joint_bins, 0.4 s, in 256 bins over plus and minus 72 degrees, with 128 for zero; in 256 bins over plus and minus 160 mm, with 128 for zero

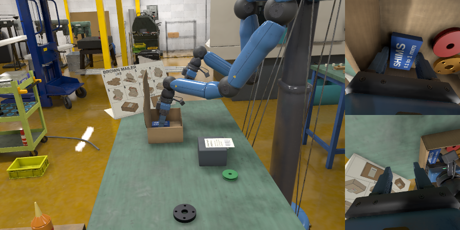R joints -1 -14 138 0 -99 1, 408 -214 158, 43 0 -90, 1 100 0, 50. L joints -36 24 68 -9 -80 36, 541 -84 20, 26 -1 -97, 2 100 0, 62. Torso joints 762. Base. Camera 521 1251 616, -3 -92 -38, -100 5 -4

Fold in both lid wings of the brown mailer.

128 128 128 128 128 128 136 128 128 144 128 112 126 169 128 128 128 128
